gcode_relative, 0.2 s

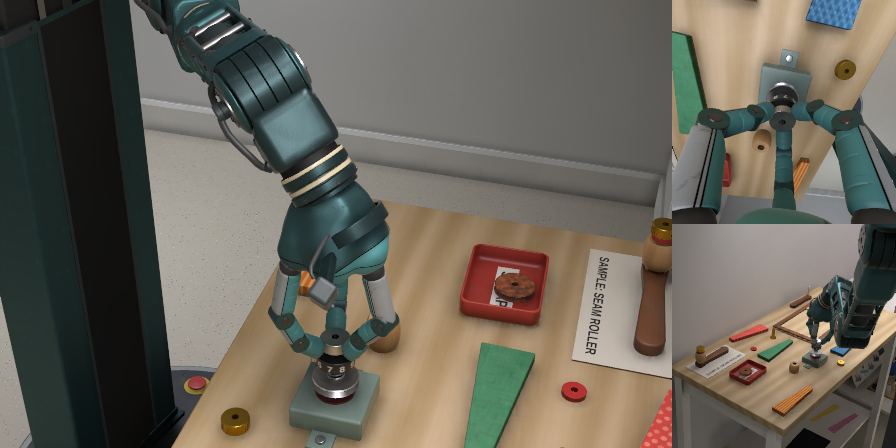R 483 -279 89, 0 0 -100, -100 8 0, 20, tips 0 -19 151, 15 9 152, -15 9 151. Base. Camera 853 -910 707, -42 72 -56, 86 51 0

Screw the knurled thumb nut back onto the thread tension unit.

G91 G1 X0.0 Y0.0 Z0.0 A0.0 B0.0 C0.0 S4.9
M100 (thumb) 0.0 -10.8 7.5
M100 (index) 13.2 6.8 11.8
M100 (middle) -12.4 7.6 11.7
